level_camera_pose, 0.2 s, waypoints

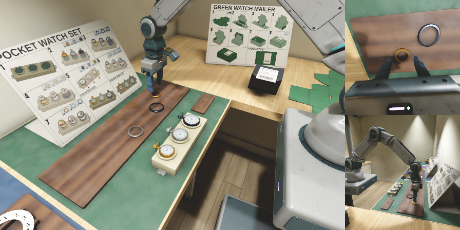R -62 414 684, -1 100 0, -47 -1 -88, 55. Base. Camera 468, 1 64 77, 100 -2 0
R485603421499600500453499412055 B500500500

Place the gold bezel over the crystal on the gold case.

R485608421499600500453499411055
